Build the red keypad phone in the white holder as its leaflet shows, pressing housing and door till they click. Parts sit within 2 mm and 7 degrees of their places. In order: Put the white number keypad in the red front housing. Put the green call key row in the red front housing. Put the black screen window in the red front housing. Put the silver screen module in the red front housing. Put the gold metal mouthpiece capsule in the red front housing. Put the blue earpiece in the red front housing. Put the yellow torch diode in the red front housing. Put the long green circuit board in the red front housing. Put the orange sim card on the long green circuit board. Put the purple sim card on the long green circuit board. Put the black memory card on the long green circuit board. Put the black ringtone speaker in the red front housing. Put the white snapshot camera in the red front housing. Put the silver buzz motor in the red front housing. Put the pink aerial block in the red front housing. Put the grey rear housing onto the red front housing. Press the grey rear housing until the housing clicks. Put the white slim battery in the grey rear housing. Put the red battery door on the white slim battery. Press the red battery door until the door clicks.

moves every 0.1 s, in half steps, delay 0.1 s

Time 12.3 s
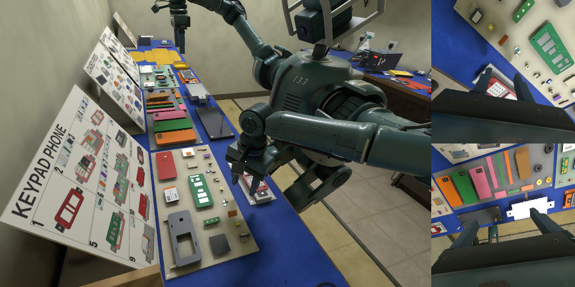C536 R464555484500600501469499595110e521521530 L526611347499600502423498564047e585545303

L454502452498432501500
L454504452498434501500
L455506451498434501500
L457508452498436501500
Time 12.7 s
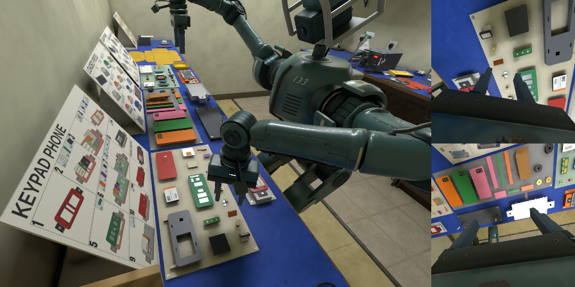C536 R464555484500600501469499595110e521521530 L514612335499600501401499512047e581545304

L462510461498446501500
L471508469498460501500
L484504484501478502500
L494500495501492502500
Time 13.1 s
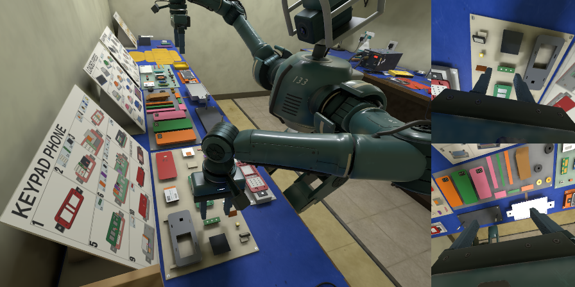C536 R464555484500600501469499595110e521521530 L506614327499600501403499474047e577546305

hold
L500500500
hold
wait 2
L500512503
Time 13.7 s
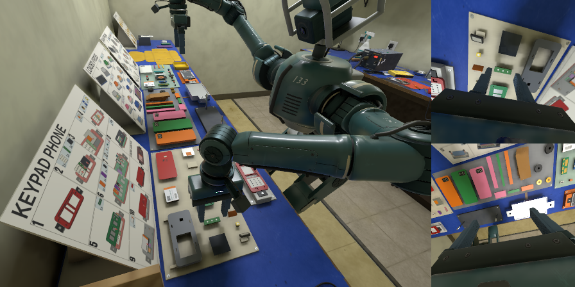C536 R464555484500600501469499595110e521521530 L505614326498600501405499468047e576546305

L500522503
L500526503500502497500
L500520500e493516497
L500514500
